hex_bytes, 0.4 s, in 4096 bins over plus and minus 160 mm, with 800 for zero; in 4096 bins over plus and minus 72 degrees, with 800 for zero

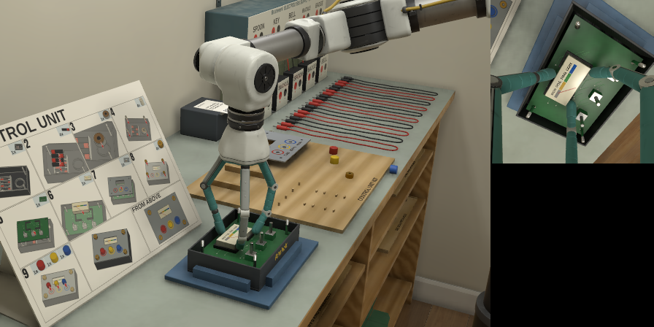R 15 561 1062, -1 100 3, 91 2 -42, 55, tips 0 -33 199, 31 17 199, -29 15 199. Base. Camera 616, 2 37 93, 100 -5 0

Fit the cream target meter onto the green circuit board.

9347BB61680080080093D80078680386183A8047BF83E7FF800800800
